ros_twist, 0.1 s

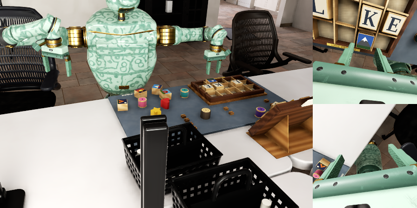R 397 -303 195, 1 -1 -100, -51 -86 0, 110. L 269 488 112, 0 0 -100, 22 -98 0, 51. Base. Camera 1599 -49 681, -86 15 -49, 15 99 3

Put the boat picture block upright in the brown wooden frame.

right_twist: {linear: {x: 0.003, y: -0.002, z: -0.002}, angular: {x: 0.00, y: 0.00, z: 0.00}}
right_gripper: {position: 0.110}
left_twist: {linear: {x: 0.004, y: -0.002, z: 0.000}, angular: {x: 0.00, y: 0.00, z: 0.00}}
left_gripper: {position: 0.051}
cmd_vel: {linear: {x: -0.048, y: 0.025}, angular: {z: 0.00}}
